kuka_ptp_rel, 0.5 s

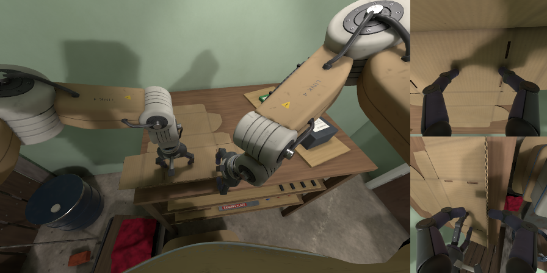R joints 105 5 -119 133 -62 -34 38, 322 -87 64, 40 21 -89, -91 14 -38, 38, tips 0 -30 130, 0 24 129. L joints 93 -4 -111 82 -68 -3 86, 401 49 19, 14 -1 -99, 0 100 -1, 76, tips 0 46 146, 0 -46 147. Torso joints 527. Base. Head -9 50. Camera 92 -11 541, 63 -9 -77, -15 -99 0

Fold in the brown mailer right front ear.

R: PTP_REL {A1 2.03, A2 1.99, A3 1.23, A4 6.01, A5 -0.30, A6 5.92, A7 39.54}
R: GRIP(43.2)
R: SET_index({index_x 0.0, index_y 5.7, index_z 1.8})
L: GRIP(76.4)
